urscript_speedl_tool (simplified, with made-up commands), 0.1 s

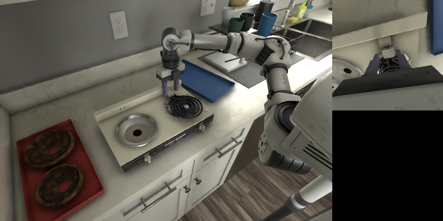R 14 476 624, 0 100 0, 83 0 56, 46. Base. Camera 585, -1 69 72, 100 1 0

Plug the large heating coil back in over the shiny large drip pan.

speedl(in_tool([0.010, 0.006, 0.052, 0.00, -0.01, -0.09]), a=5)
rq_move(148)
set_base([0.000, 0.000, 0.00])
